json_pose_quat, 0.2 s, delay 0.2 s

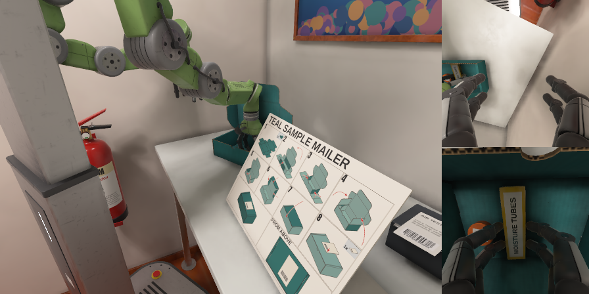R 536 -151 17, 0 0 -100, 9 100 0, 38, tips 19 -28 146, 18 26 145, -18 26 145, -18 -26 146. L 481 133 238, 2 0 -100, 12 99 0, 103, tips 18 60 147, 18 -59 147, -18 -60 147, -18 60 147. Base. Camera -257 -682 490, 68 60 -42, 64 -77 -7
{"right": {"position": [0.536, -0.151, 0.017], "rotation": [0.001, 0.046, 0.999, -0.001], "gripper": 0.038, "thumb": [0.019, -0.028, 0.146], "index": [0.018, 0.026, 0.145], "middle": [-0.018, 0.026, 0.145], "ring": [-0.018, -0.026, 0.146]}, "left": {"position": [0.481, 0.133, 0.238], "rotation": [0.010, 0.062, 0.998, 0.000], "gripper": 0.103, "thumb": [0.018, 0.060, 0.147], "index": [0.018, -0.059, 0.147], "middle": [-0.018, -0.060, 0.147], "ring": [-0.018, 0.060, 0.147]}, "base": [0.000, 0.000, 0.000]}

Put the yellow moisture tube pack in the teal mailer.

{"right": {"position": [0.536, -0.151, 0.038], "gripper": 0.066, "thumb": [0.019, -0.041, 0.146], "index": [0.018, 0.042, 0.147], "middle": [-0.018, 0.041, 0.146], "ring": [-0.018, -0.042, 0.147]}, "left": {"index": [0.018, -0.060, 0.147]}}
